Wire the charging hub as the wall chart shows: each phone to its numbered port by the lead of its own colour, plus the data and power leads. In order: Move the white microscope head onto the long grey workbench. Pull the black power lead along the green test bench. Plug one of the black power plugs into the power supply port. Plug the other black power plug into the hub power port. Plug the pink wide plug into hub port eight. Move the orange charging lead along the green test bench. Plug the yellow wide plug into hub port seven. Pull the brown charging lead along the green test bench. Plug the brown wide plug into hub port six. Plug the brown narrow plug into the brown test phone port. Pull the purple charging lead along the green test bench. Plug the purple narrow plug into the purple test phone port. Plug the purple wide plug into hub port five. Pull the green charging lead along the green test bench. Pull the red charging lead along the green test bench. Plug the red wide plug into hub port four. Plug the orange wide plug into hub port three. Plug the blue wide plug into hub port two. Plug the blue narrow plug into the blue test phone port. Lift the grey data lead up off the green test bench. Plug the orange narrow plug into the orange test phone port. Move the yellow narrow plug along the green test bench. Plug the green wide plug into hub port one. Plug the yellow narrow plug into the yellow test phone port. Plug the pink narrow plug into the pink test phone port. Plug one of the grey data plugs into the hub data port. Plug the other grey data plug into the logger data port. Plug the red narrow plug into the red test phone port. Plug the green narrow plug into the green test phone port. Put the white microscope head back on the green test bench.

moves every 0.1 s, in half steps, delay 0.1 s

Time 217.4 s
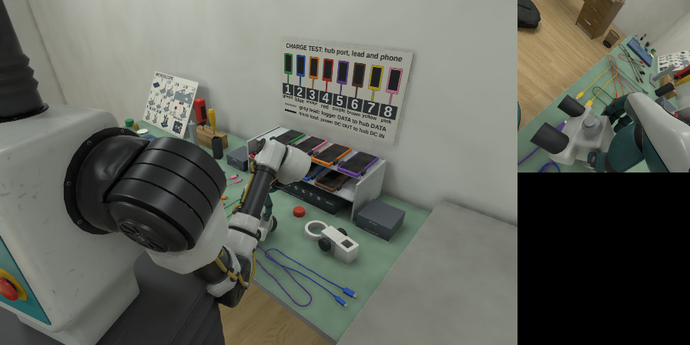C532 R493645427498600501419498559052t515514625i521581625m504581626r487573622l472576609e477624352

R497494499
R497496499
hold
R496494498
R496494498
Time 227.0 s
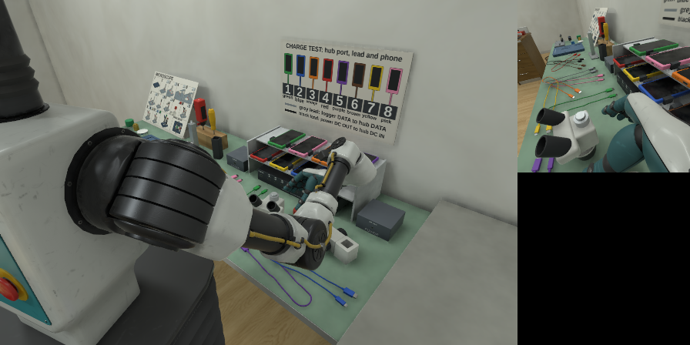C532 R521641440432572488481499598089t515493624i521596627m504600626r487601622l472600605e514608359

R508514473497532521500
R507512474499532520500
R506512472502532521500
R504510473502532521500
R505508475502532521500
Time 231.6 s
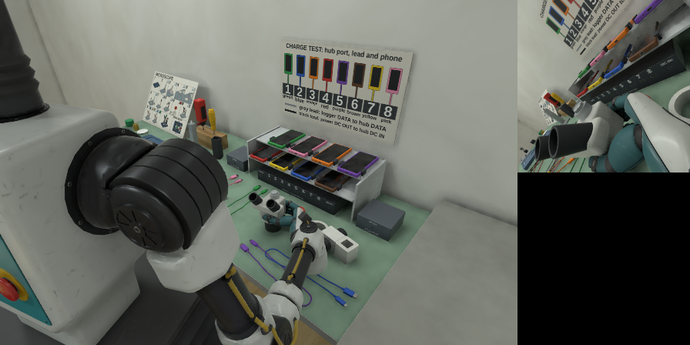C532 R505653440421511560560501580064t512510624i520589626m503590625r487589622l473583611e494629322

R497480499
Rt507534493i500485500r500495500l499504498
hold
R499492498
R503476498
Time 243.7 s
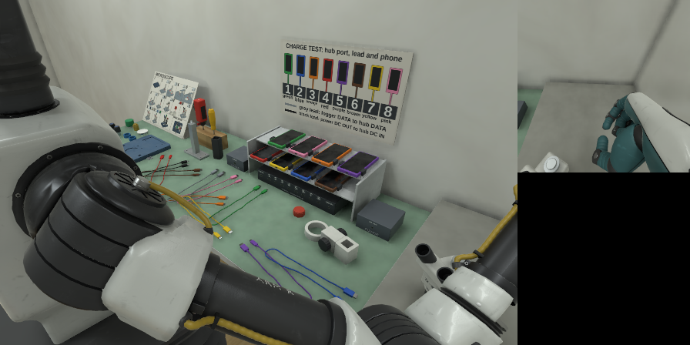C532 R616596345484590539593500538003t518533605i518559607m506543573r490540565l479539559e534591295

B500502506
B500506513
R495496503 B500510521
B500513528
B501516536
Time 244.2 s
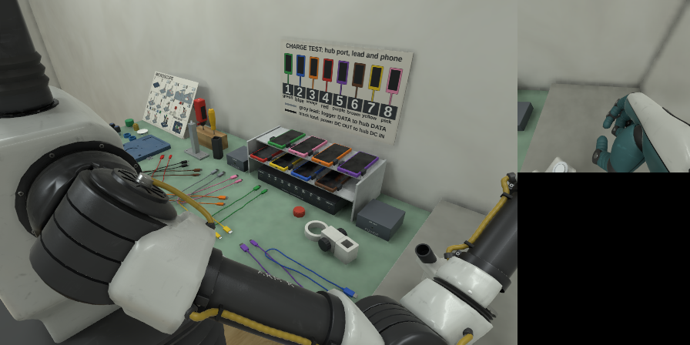C532 R614596354483590539591500541005t518533606i518562608m506543575r490540566l479539560e533591300

B501519543
B500522549
B500525555
B500527562
B499529567
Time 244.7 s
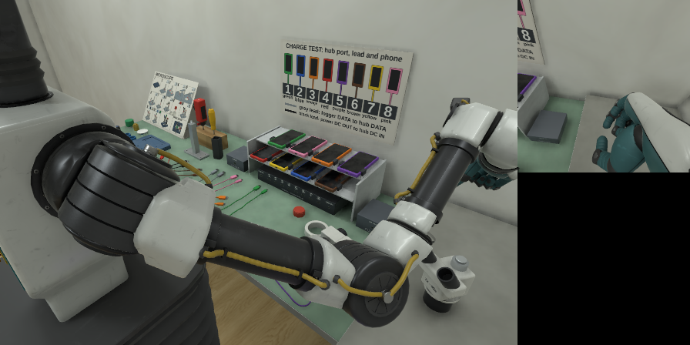C532 R601596393476590535583500556005t518533606i518562608m506543575r490540566l479539560e531591326

B499531571
B499534575
B499535579
B499536581
B499536582
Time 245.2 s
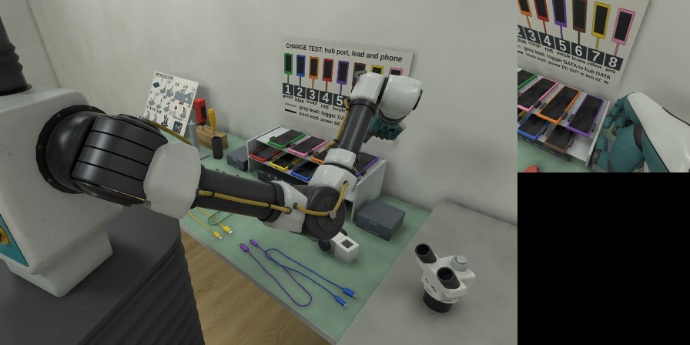C532 R567596450467590527565500576005t518533606i518562608m506543575r490540566l479539560e517591366

B499537583
B499536583
B499537584
B499536582
B499536580
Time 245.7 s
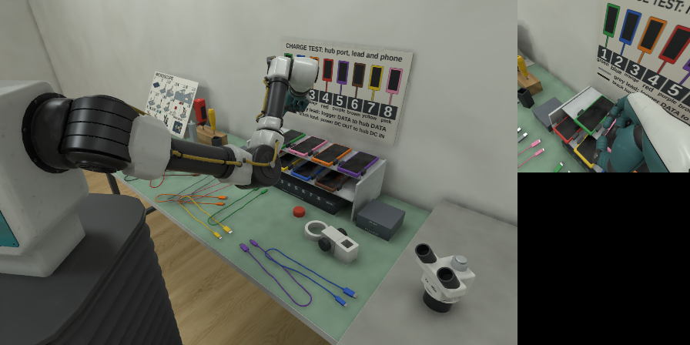C532 R511596500461590516538500593005t518533606i518562608m506543575r490540566l479539560e489591405

B499534576
B499533574
B499530569
B500528565
B500526559
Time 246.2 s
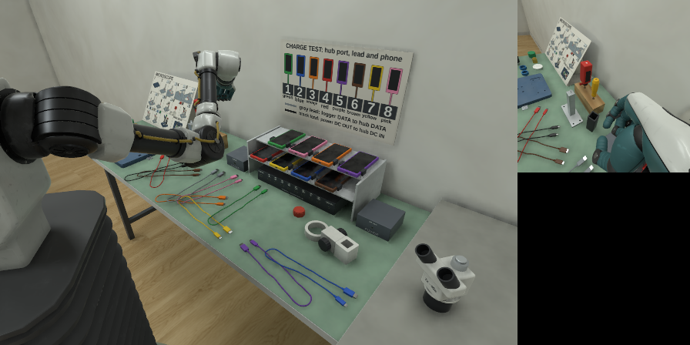C532 R447596529458591504510500599005t518533606i518562608m506543575r490540566l479539560e454591432

B500524554
B500521547
B500518540
B500515533
B500511525
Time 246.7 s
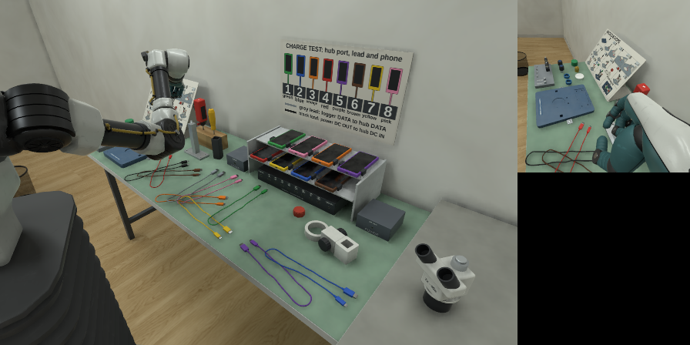C532 R401596538458591496491500600005t518533606i518562608m506543575r490540566l479539560e426591444

B500508518
B500504511
hold
hold
hold
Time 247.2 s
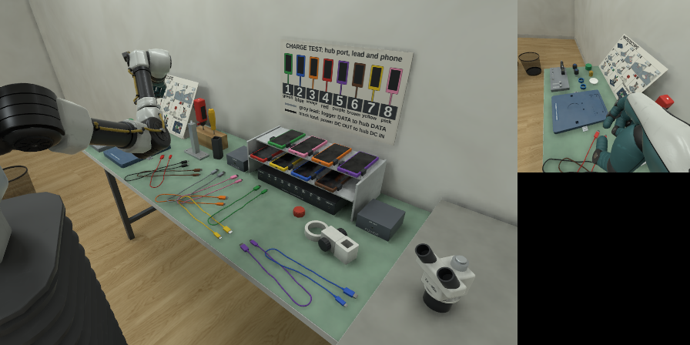C532 R387596538458591493485500599005t518533606i518562608m506543575r490540566l479539560e418591447

hold
hold
R487516487501510497500
R477538479501522494500
R467556472500530493500
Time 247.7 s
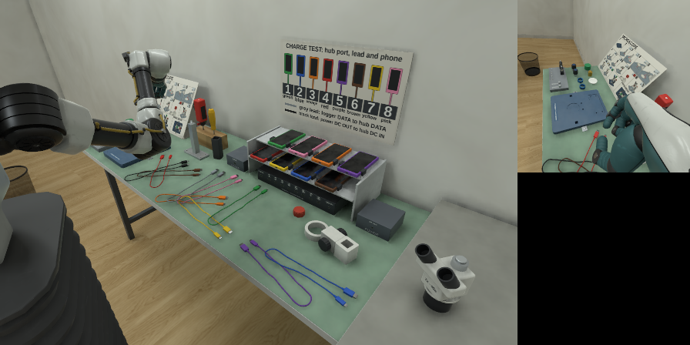C532 R386598538458591495487500599005t518533606i518562608m506543575r490540566l479539560e417593446

R460562469499534491500
R459566467499536491500
R460566469499538491500
R463568469499538491500
R463568469498538489500
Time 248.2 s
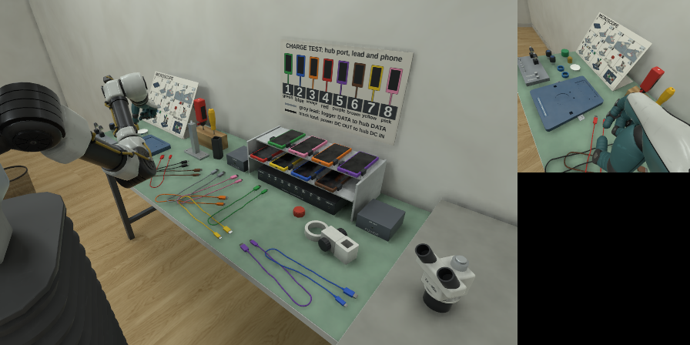C532 R377615531465594507519500598005t518533606i518562608m506543575r490540566l479539560e405610435

R463570469496538491500
R463570469496538491500
R466570470496536491500
R466570470496536491500
R466570470496538493500
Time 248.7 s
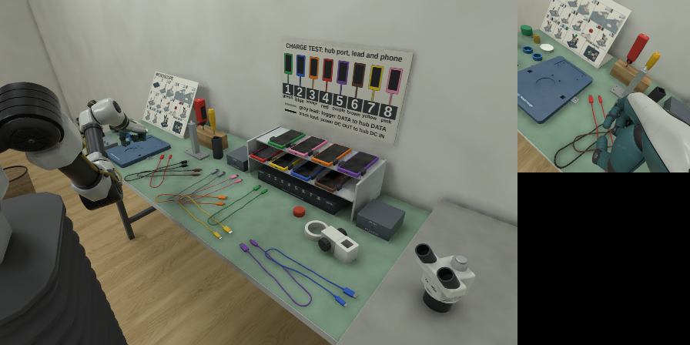C532 R368635524477596514552500585005t518533606i518562608m506543575r490540566l479539560e384619423

R467572472496538493500
R467576472494538492500
R468576473494536494500
R473572477495530496500
R482560483496520498500
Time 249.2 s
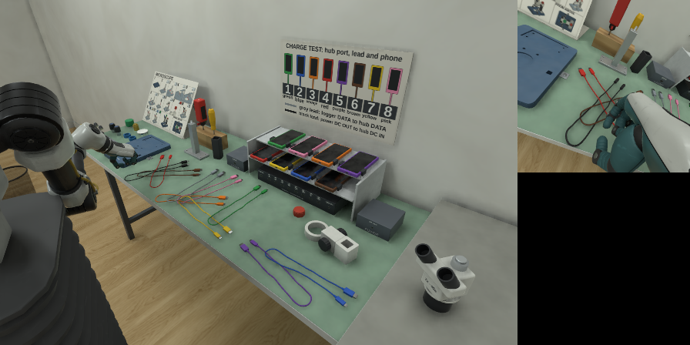C532 R360656516488598515578500562005t518533606i518562608m506543575r490540566l479539560e370618417

R492532491499510498500
R497508495
hold
hold
R492504513505508504500
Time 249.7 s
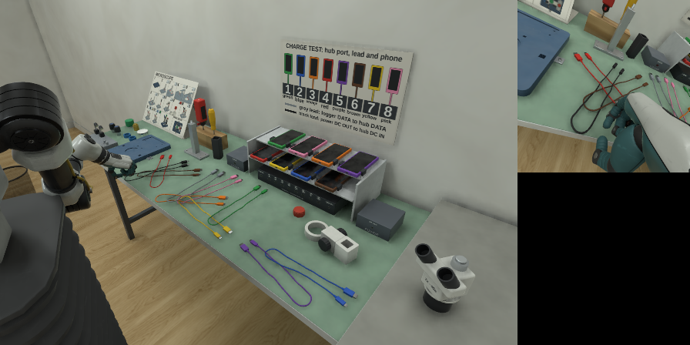C532 R357665514491598515584500555005t518533606i518562608m506543575r490540566l479539560e367617417

R483512528512518507500
R477516537514522507500
R476520535514520507500
R484524523512514507500
R492528510507508503500
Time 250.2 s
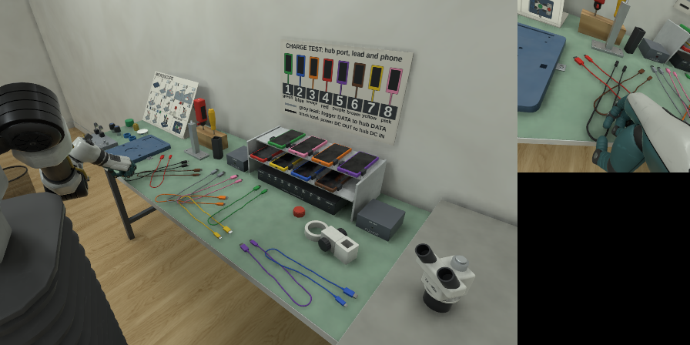C532 R353669522489596525591500542005t518533606i518562608m506543575r490540566l479539560e363611425

R498522501
R499512498
R499506498
R499498498
hold
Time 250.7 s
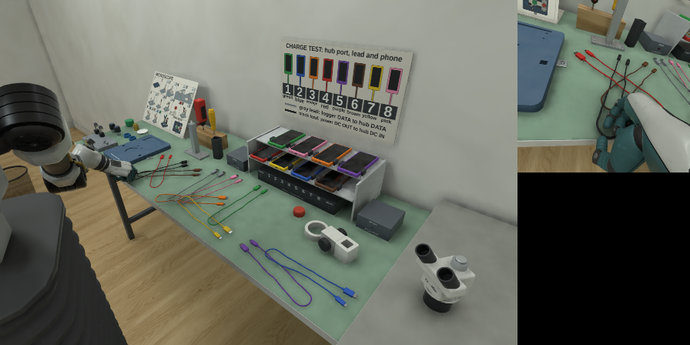C532 R352675524488595528592500539005t518533606i518562608m506543575r490540566l479539560e362607428

hold
hold
Rt500505500i501495500
hold
Rt500499500i501495500
Rt500499499i500495500
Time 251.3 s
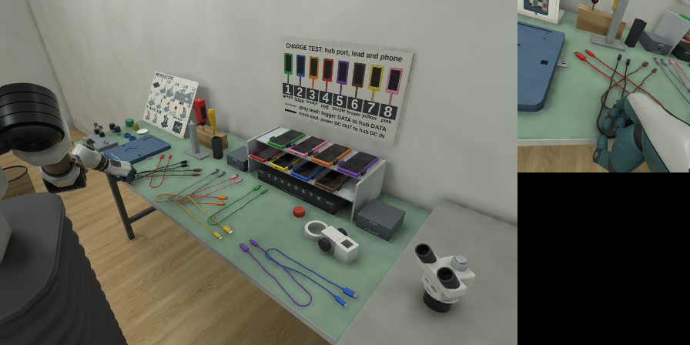C532 R352674524488595528592500539001t518534607i519557608m506543575r490540566l479539560e362607428

Rt500498500i500495500
Ri500498500
Rt500504498i500498498m500500499r500500499l500500499
Rm500500497r500500498l500500498
R499492498t500505498i500498498r500500497l500500498
R499484498t500504499i500497499m500500497l500501498
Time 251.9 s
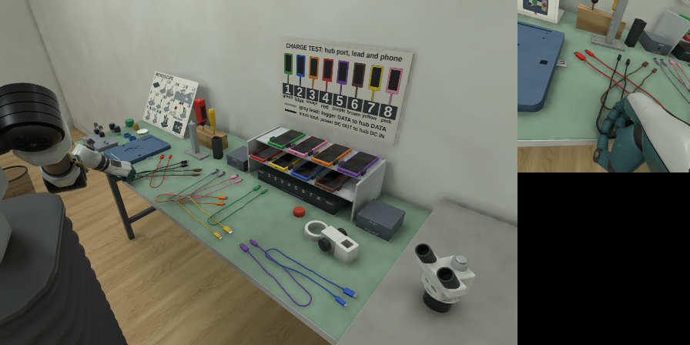C532 R352675524488595528592500539000t517535605i519552606m506543573r490540565l479539559e362607428

R500470500t501504499m500500497r500500497l501501498
R501452502500496500500t501504499i501496499m500500497l501501498
R503440505t501505498i501496498m500500497r500501498l500500498
R504436507500494500500t501506497i501494497r500501498l500500498
R505432511500494500500t501507497m500501498
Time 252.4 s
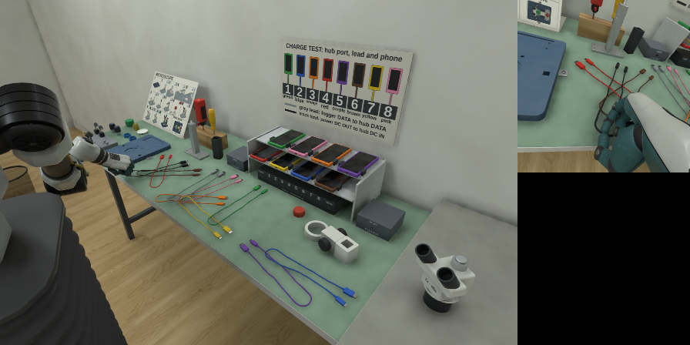C532 R352666525488595528592500540000t517537605i520551607m506543568r490540561l479540555e363609426

R507434510500494500500i501493496m500501498r500501498l500501498
R508430509500494500500t501509496i501492496
R510432508500494500500i502492495m500500498r499501498
R509434511500494500500t501510495i501491494l500500499
R508440509500494500500t501511494i500490494m500500498r500501498
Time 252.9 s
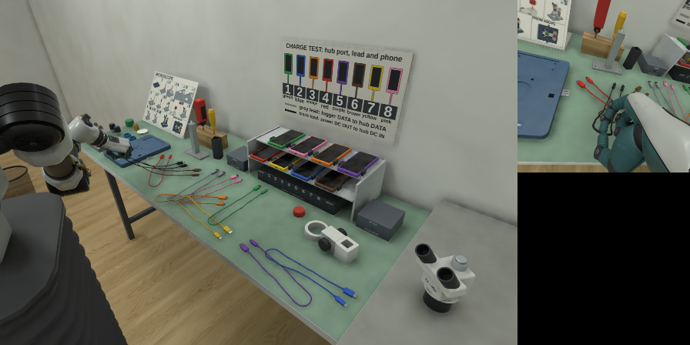C532 R354648528486595527589500546000t518537606i521551607m507544565r490542558l478541553e364610427

R506454506l500501499
R503478501
Rt502512494i502490493
Rm500501499
hold
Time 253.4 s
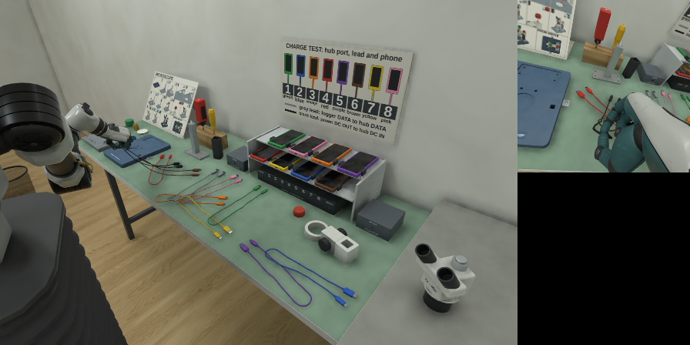C532 R356640530485595526588500548000t517537606i520551608m507544563r490543557l478542551e365608429

Rl500500499
R501488497
R499470496500498500500
R499452496502496499500
R499440496502496499500
R501434497500496500500
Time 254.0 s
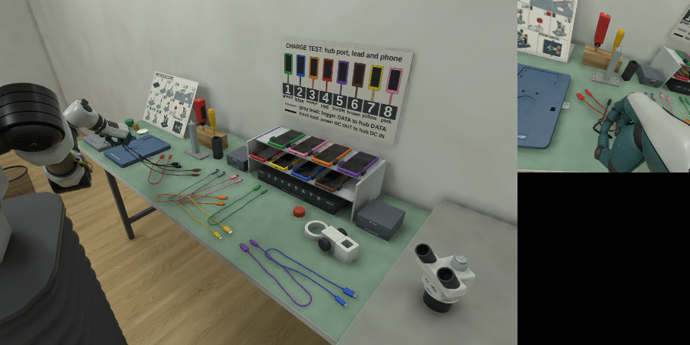C532 R356635529485595527587500549000t517538606i520551608m507545563r490543556l478542551e365608429

R501432497500496500500
R502434496500496500500
R501434494500496500500
R502436496500496500500
R499446496500496500500
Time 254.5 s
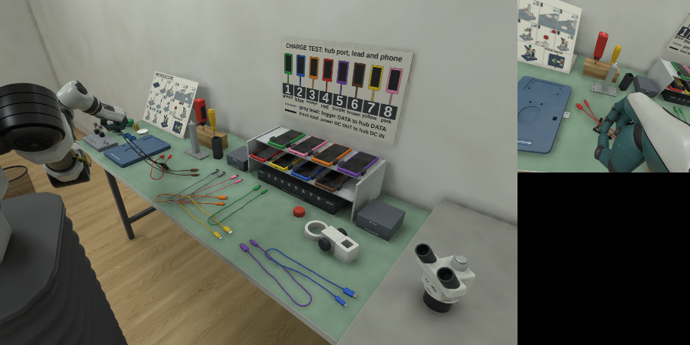C532 R356618529484595526585500553000t517538606i520551608m507545563r490543556l478542551e363605432

R499462496
hold
R499492498
hold
hold
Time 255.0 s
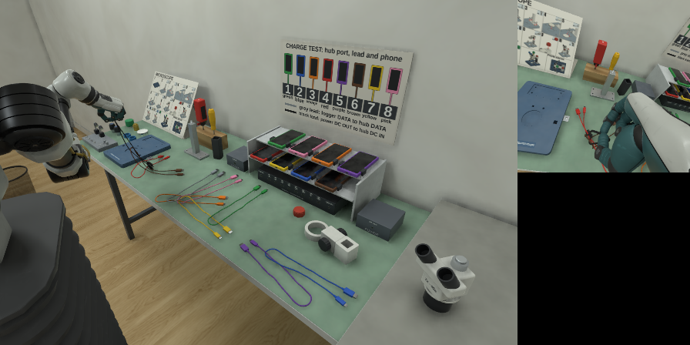C532 R357610529483595526584500554000t517538606i520551608m507545563r490543556l478542551e363602434

hold
hold
hold
R508480502500498500500
R516462506500496500500
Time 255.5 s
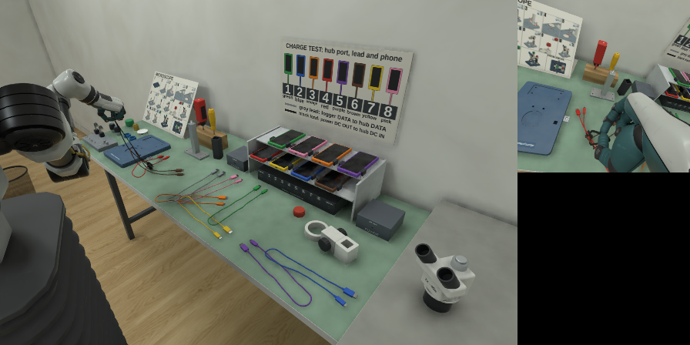C532 R357610529483595526584500554000t517538606i520551608m507545563r490543556l478542551e363602434

R524446511502494499500
R527440511502494499500
R528438513500494500500
R528440513499494498500
R524446511
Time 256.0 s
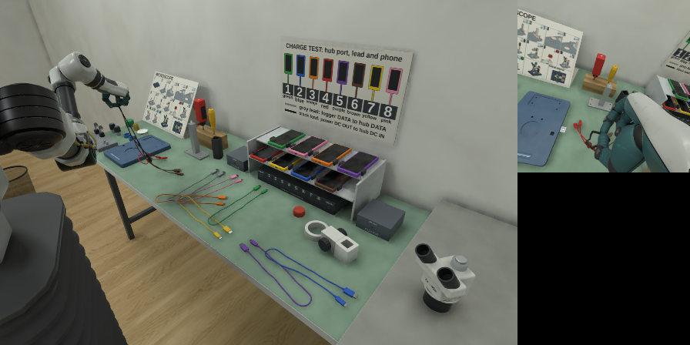C532 R364596533482595525581500559000t517538606i520551608m507545563r490543556l478542551e366597441

R519454507500496500500
R511472502
hold
R498496497
hold
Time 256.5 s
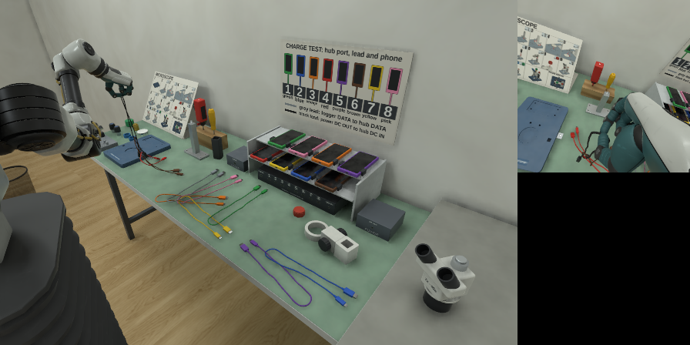C532 R367589535482595524580500560000t517538606i520551608m507545563r490543556l478542551e369592445

hold
hold
hold
hold
hold
